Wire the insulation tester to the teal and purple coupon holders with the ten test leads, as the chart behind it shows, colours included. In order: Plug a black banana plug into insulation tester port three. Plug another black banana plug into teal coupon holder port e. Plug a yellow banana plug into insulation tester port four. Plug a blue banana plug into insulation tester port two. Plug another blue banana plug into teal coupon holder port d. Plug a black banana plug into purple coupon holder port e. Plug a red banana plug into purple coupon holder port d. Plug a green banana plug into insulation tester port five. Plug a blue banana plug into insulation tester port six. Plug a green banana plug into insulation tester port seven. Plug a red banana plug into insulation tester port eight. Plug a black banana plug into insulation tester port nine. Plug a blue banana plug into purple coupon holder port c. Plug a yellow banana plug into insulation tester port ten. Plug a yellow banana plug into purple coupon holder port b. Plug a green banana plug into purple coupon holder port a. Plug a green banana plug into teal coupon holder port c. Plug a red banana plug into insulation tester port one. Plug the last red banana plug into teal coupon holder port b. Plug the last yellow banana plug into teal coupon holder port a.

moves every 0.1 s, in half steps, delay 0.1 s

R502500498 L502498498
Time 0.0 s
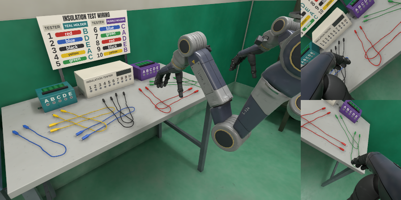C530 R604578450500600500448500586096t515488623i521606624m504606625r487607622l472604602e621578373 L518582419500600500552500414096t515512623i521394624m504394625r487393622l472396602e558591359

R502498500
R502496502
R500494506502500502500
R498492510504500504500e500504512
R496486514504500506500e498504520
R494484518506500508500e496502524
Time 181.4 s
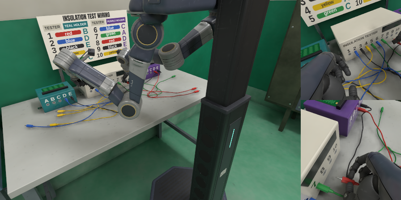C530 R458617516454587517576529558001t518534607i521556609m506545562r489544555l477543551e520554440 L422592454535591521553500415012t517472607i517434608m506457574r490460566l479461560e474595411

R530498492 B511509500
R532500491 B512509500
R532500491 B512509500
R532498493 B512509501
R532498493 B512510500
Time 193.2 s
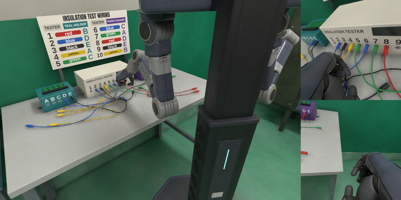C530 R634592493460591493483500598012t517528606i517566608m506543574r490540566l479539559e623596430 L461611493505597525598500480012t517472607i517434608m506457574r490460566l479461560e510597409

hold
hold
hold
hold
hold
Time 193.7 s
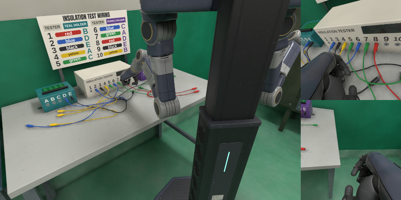C530 R638592489460591494486500599012t517528606i517566608m506543574r490540566l479539559e625596426 L465611495506597525597500476012t517472607i517434608m506457574r490460566l479461560e512597409

R502498498 L502498494500498500500t500499500i500502500
R500498514 L502504490500490500500t500498499i500503499
R497500534 L502512484498480500500t501491497i501509496m500500498r500499498l500499498
R497500560 L506522472494464500500t500498499i500503498m500500501r500499500l501500500
R497498582 L509530464494452500500t501493497i502508496m500500499r500499498l501500498
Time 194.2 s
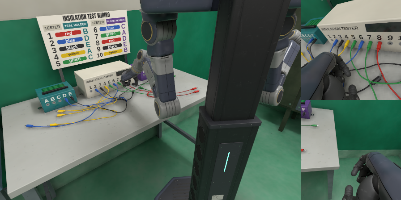C530 R638592493460591494486500599012t517528606i517566608m506543574r490540566l479539559e627596427 L466612493504597525599500484008t517470606i518437607m506457573r490460566l478461559e512596408

R497498590 L508542470496458500500t500503501i500500501m500499502r500500501l500500501
R497498586 L504552482496472500500t501497499i501504499m500499499r500500498l500500499
R497498568502502500500 L500548500t500503502i499495503m500500502r500500501l500500501
R497498544 L496538518498496500500i499496502m500500501r500500501
R498498520 L494532526
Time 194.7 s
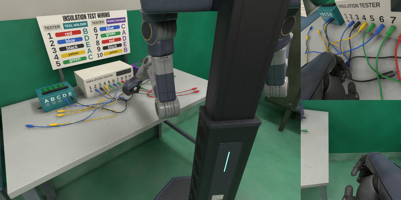C530 R638592515460591494486501599012t517528606i517566608m506543574r490540566l479539559e639591436 L467624488497598521599500515002t518466605i519441606m506456573r490460565l479461559e512596407

L494528524
L496524512
L500520502
hold
L500502498
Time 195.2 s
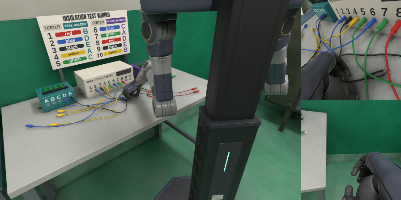C530 R637592518460591494487500599012t517528606i517566608m506543574r490540566l479539559e640590438 L466632493496598520599500516006t518468606i518437608m506457574r490460566l479461559e509597410

hold
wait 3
L496500500t499501501
hold
hold
hold
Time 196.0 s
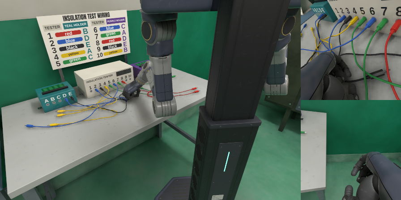C530 R638592518460591495487500599012t517528606i517566608m506543574r490540566l479539559e640590438 L466632493496598520599500516007t517469606i518437608m506457574r490460566l479461559e509597410

Lt500495500i500505500
hold
Li500505500
Li501505500
Li501505500
Lt500499500i501505500
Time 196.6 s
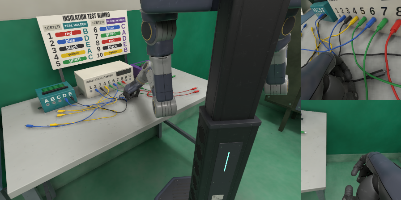C530 R637592518460591495487500599012t517528606i517566608m506543574r490540566l479539559e640590438 L466632493496598520599500516000t517464606i518443608m506457574r490460566l479461559e509597411

Lt500498500i500505500
Lt500497500
Lt500497500i500505499
L500502498t500496500i501505498
Lt500495500
